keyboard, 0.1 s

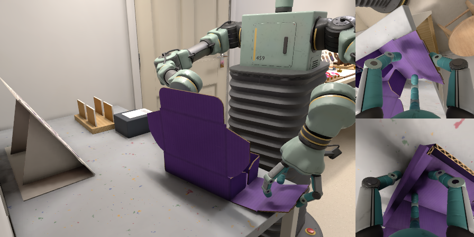R 22 398 739, 1 100 -1, 74 -2 -67, 64, tips 0 -40 147, 35 20 147, -34 20 147. L 242 380 540, -23 95 21, 69 31 -65, 64, tips 0 40 147, 35 -20 147, -35 -20 146. Base. Camera 416, -1 33 94, 100 3 0

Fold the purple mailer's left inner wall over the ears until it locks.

R> z11 L> a6 r13 w6
